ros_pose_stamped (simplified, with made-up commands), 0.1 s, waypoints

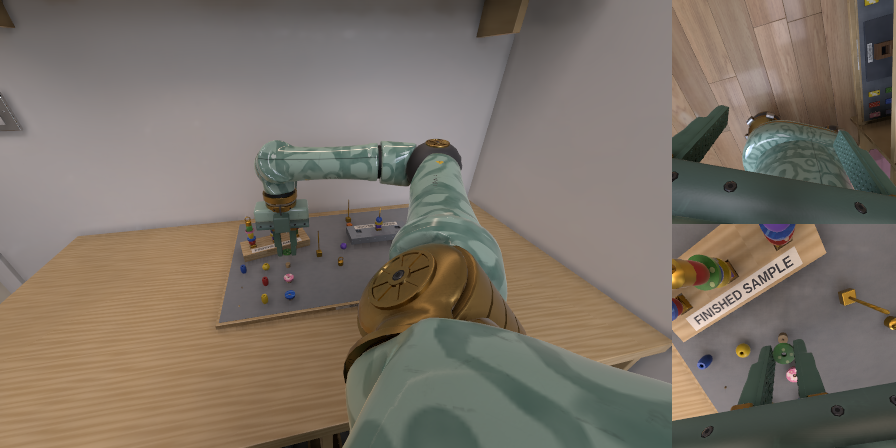R 389 -520 913, 1 -1 -100, -91 -41 0, 21. L 384 147 582, 0 0 -100, 0 -100 0, 110. Base. Head -74 32. Camera 140 -86 1285, 24 -82 -53, -96 -28 0
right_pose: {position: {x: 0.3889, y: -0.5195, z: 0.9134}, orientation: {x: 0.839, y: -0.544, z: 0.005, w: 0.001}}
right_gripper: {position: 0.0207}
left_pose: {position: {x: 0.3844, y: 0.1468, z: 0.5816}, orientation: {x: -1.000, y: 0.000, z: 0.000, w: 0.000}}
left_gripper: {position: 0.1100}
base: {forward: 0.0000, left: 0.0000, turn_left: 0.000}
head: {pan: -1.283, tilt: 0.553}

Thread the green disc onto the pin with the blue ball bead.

right_pose: {position: {x: 0.3822, y: -0.5320, z: 0.9534}, orientation: {x: 0.839, y: -0.544, z: 0.004, w: 0.001}}
right_gripper: {position: 0.0002}
left_pose: {position: {x: 0.3849, y: 0.1471, z: 0.5823}, orientation: {x: -1.000, y: 0.000, z: 0.000, w: 0.000}}
head: {pan: -1.281, tilt: 0.554}
